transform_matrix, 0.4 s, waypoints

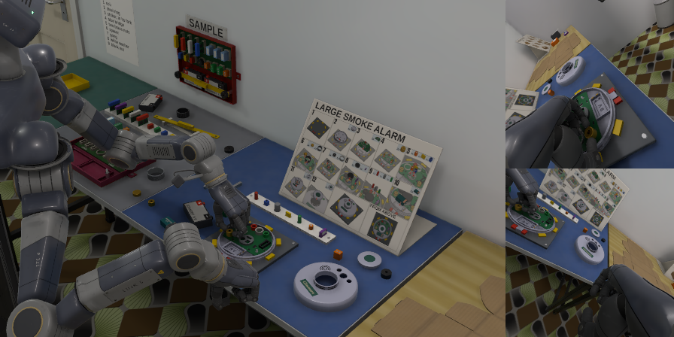R 423 -413 115, 0 0 -100, 94 34 0, 11, tips 17 28 106, 17 65 108, 6 43 74, -10 40 66, -21 39 60. L 492 -68 20, 2 -3 -100, -55 84 -4, 9, tips 17 -30 106, 18 -64 107, 6 -44 74, -9 -40 66, -21 -39 59. Base. Camera 209 -1402 1070, 21 82 -53, 97 -25 -1
right matrix: -0.335 0.942 -0.003 0.423 0.942 0.335 0.001 -0.413 0.002 -0.002 -1.000 0.115; gripper: 0.011; thumb: 0.017 0.028 0.106; index: 0.017 0.065 0.108; middle: 0.006 0.043 0.074; ring: -0.010 0.040 0.066; little: -0.021 0.039 0.060
left matrix: -0.837 -0.547 0.023 0.492 -0.548 0.836 -0.030 -0.068 -0.002 -0.038 -0.999 0.020; gripper: 0.009; thumb: 0.017 -0.030 0.106; index: 0.018 -0.064 0.107; middle: 0.006 -0.044 0.074; ring: -0.009 -0.040 0.066; little: -0.021 -0.039 0.059
base: 0.000 0.000 0.000

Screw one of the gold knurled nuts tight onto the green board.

right matrix: -0.335 0.942 -0.003 0.423 0.942 0.335 0.000 -0.413 0.001 -0.002 -1.000 0.115; index: 0.017 0.064 0.107; middle: 0.006 0.044 0.074
left matrix: -0.141 -0.989 0.040 0.490 -0.990 0.141 0.000 -0.067 -0.005 -0.040 -0.999 0.020; gripper: 0.002; thumb: 0.018 -0.035 0.106; index: 0.019 -0.059 0.107
